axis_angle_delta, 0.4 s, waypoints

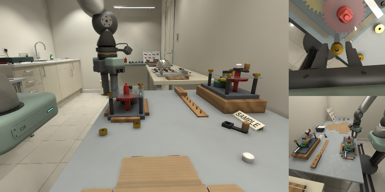R 361 104 896, 0 0 -100, 73 -68 0, 34. Base. Camera 451 -409 1029, 5 96 -28, 100 -6 -1

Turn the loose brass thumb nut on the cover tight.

position: 0.1 0.0 0.0; rotation: 0.00 0.00 -1.00 17.8; gripper: 1.4
